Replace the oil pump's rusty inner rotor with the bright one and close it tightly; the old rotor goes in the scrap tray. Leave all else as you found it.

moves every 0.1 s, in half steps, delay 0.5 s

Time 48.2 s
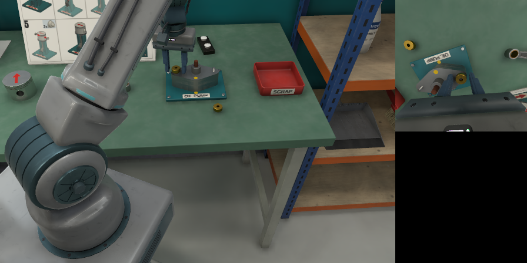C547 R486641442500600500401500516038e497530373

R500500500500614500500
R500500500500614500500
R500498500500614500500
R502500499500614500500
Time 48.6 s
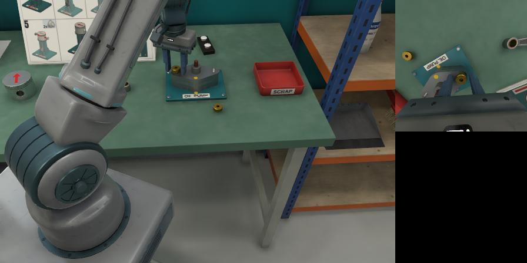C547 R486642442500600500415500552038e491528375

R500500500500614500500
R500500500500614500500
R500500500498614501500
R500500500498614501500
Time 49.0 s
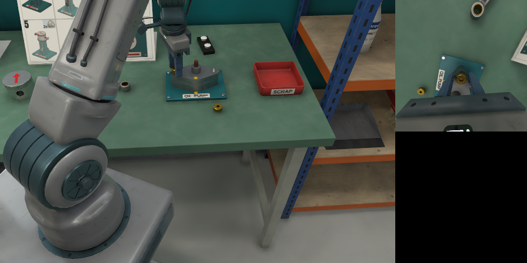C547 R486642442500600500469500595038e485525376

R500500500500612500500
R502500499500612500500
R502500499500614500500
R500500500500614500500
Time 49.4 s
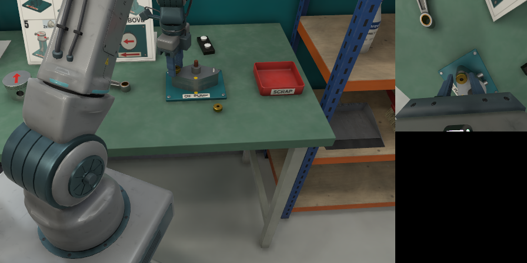C547 R486642442500600500557500582038e476523379

R498498501500614500500
R500500500500614500500
R502500499500614500500
R500500500500612500500
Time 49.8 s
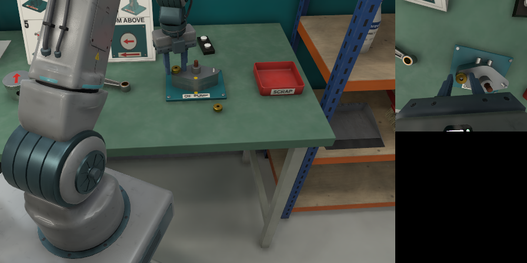C547 R486642442500600500599500517038e469523381

R500500500500612500500
R500500500500614500500
R500500500500614500500
R500500500500614500500
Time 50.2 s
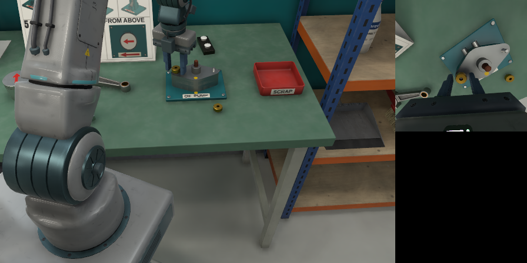C547 R486641442500600500586500448038e463522383

R500500500500614500500
R500500500500614500500
R500500500500612500500
R500500500500612500500
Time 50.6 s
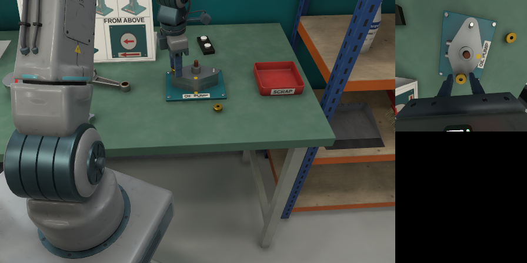C547 R486642442500600500512500401038e453524386

R500500500500614500500
R500500500500614500500
R500500500499614498500
R500500500499606498500
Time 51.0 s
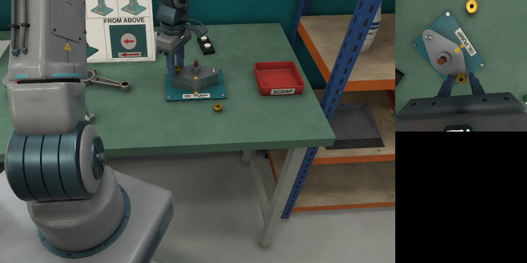C547 R485642442500600500437500423038e445526388

R500500500502568499500
R500500500
R502498499500504500500
R500500500500500500462
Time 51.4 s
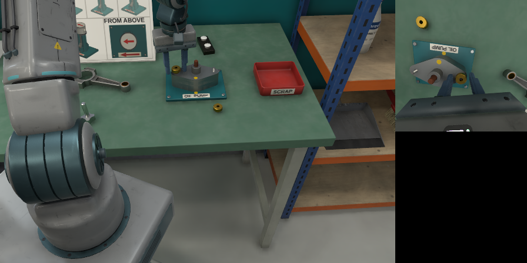C547 R485642443500600500402500482038e439529390

hold
hold
hold
R500500500500492500500
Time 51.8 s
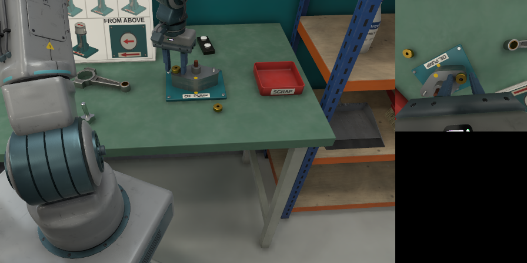C547 R485642443500600500405500532038e434532392

R502500499500456500500
R502500499500414500500
R502500499498390501500
R502500499498386501500
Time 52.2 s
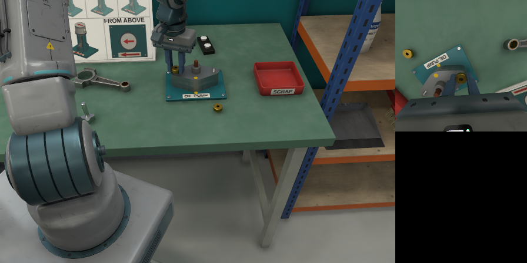C547 R485642443500600500405500532025e434532392

R502500499500386500500
R502500499500386500500
R502500499500386500500
R502500499500388500500
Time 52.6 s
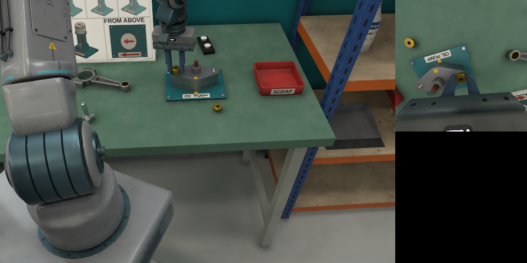C547 R485642443500600500400500493025e439529390

R502500499500388500500
R502500499500386500500
R502500499500386500500e531494491
R502500499500386500500
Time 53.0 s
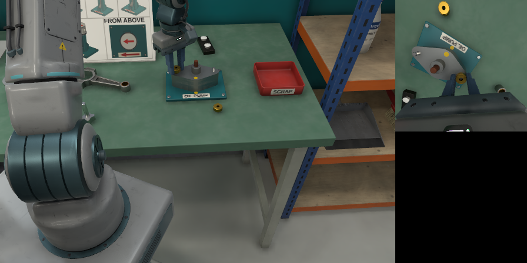C547 R485641443500600500436500423025e448525388

R502500499500386500500
R502500499500386500500
R502500499500386500500
R502500499500386500500
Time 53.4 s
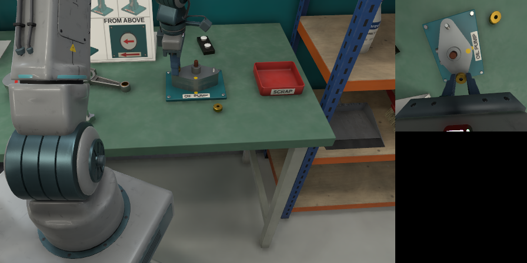C547 R485641443500600500511500401025e455523385

R502500499500386500500
R502500499500386500500
R502500499500386500500
R502500499500388500500
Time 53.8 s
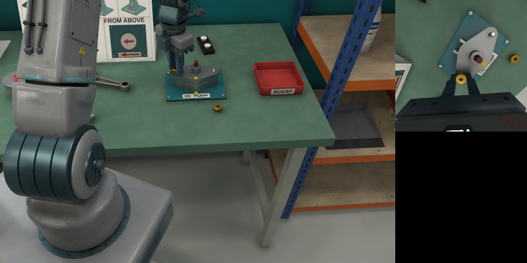C547 R486641443500600500573500432025e460523384

R502500499500388500500
R502500499500386500500
R502500499502386499500
R502500499502386499500
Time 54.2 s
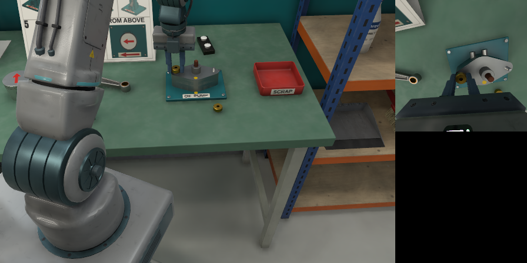C547 R486641442499600500599501516025e470523381

R502500499500386500500
R502500499500386500500
R502500499502386499500
R502500499502386499500
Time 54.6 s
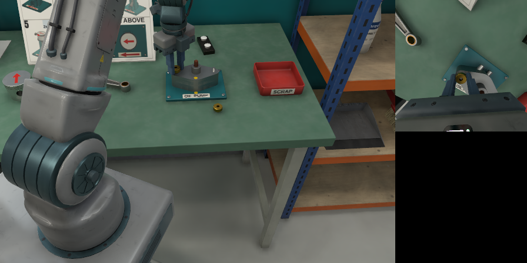C547 R486641442500600500557501582025e478523379

R502500499502386499500
R502500499502386499500
R502500499500386500500
R502498499501394502500
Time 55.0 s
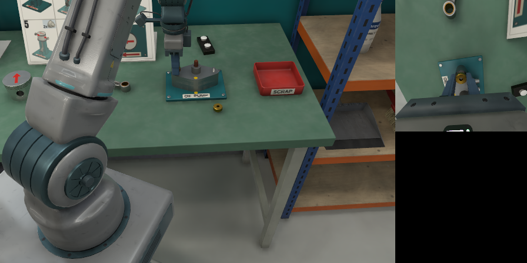C547 R486641442500600499480500598025e486525376

R504498499501432502500
R504498499500472500500
hold
hold
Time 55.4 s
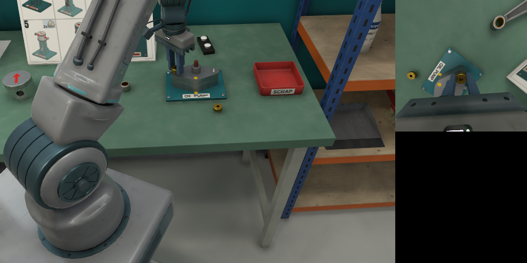C547 R486641442501600500415501553025e494529374

R502500499500502500515
R502500499500502500513
hold
hold
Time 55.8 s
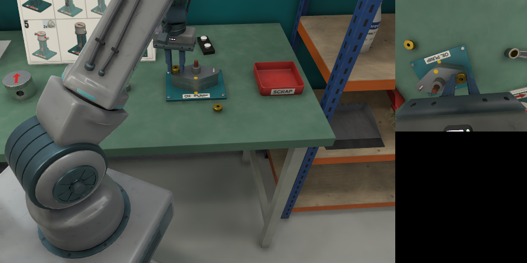C547 R486641442500600500401500515025e497530373

R497500499500508500500
R497500499500546500500
R498500501500586500500
R498500501500608500500
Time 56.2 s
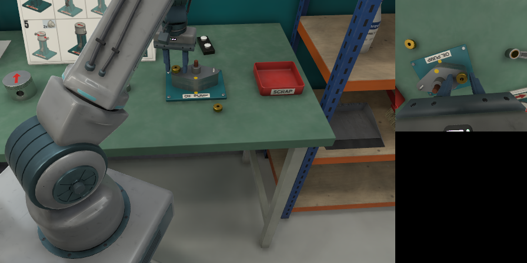C547 R487641442500600500401500515038e497530373

R500500500500614500500
R500498500500614500500
R500500500498614501500
R500500500498614501500
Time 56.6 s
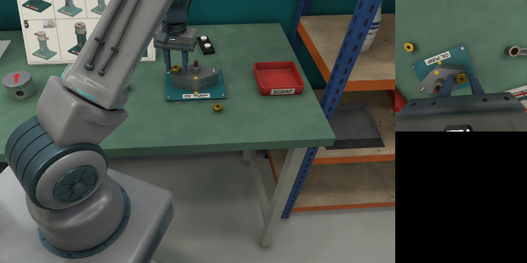C547 R486641442500600500406500535038e494529374

R500500500500614500500
R500498500500614500500
R502498499500614500500
R502500499500614500500
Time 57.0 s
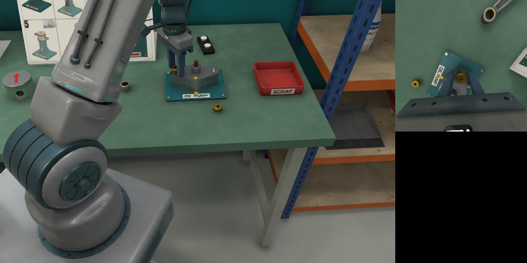C547 R486641442500600500451500587038e488526376

R499502498498612501500
R500500500498612501500
R500500500500614500500
R500498500499614498500
